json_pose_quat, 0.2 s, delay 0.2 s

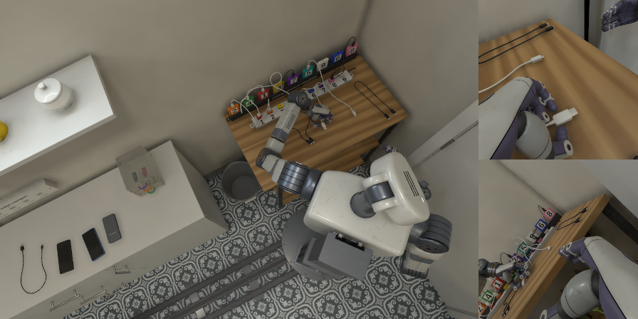R 416 -86 842, -3 100 2, 100 3 1, 96, tips 15 -12 123, 21 106 124, 4 106 125, -13 107 122, -28 104 102. L 485 226 816, -33 -29 -90, -67 75 0, 14, tips 18 -28 107, 17 -69 108, 6 -44 72, -10 -40 64, -22 -39 58. Base. Camera -201 157 2256, 23 25 -94, 42 -90 -13
{"right": {"position": [0.416, -0.086, 0.842], "rotation": [0.510, -0.482, -0.507, -0.500], "gripper": 0.096, "thumb": [0.015, -0.012, 0.123], "index": [0.021, 0.106, 0.124], "middle": [0.004, 0.106, 0.125], "ring": [-0.013, 0.107, 0.122], "little": [-0.028, 0.104, 0.102]}, "left": {"position": [0.485, 0.226, 0.816], "rotation": [0.211, 0.347, -0.910, 0.080], "gripper": 0.014, "thumb": [0.018, -0.028, 0.107], "index": [0.017, -0.069, 0.108], "middle": [0.006, -0.044, 0.072], "ring": [-0.010, -0.040, 0.064], "little": [-0.022, -0.039, 0.058]}, "base": [0.000, 0.000, 0.000]}

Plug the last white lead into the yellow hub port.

{"right": {"position": [0.417, -0.086, 0.841]}, "left": {"position": [0.496, 0.236, 0.834], "rotation": [0.210, 0.347, -0.911, 0.080], "gripper": 0.011, "thumb": [0.017, -0.027, 0.106], "index": [0.017, -0.066, 0.108], "middle": [0.006, -0.043, 0.074], "ring": [-0.010, -0.040, 0.066], "little": [-0.021, -0.039, 0.060]}}
